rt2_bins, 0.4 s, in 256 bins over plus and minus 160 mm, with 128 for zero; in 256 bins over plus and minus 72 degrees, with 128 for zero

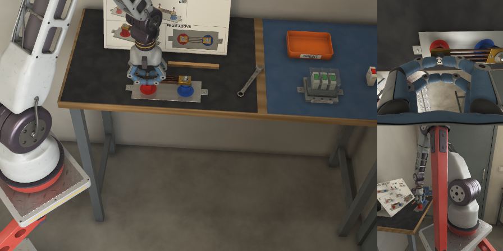R 699 80 914, 0 0 -100, 74 -67 0, 8, tips 18 -13 130, 18 11 130, -18 8 128, -18 -6 128. Base. Camera 66 -836 2095, 41 46 -78, 77 -63 3

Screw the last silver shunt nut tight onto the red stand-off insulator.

0 124 138 128 128 128 50 255 128 128 128 128 128 128 128 128 128 128 128 128 128 128 128
